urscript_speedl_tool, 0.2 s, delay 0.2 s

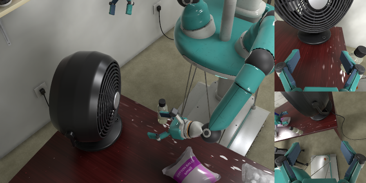R -148 1012 1280, -18 66 -72, -73 40 55, 96. L -17 1172 808, -84 34 43, 46 0 89, 96. Camera 1312, -5 77 64, 100 7 0

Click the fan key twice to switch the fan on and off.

halt
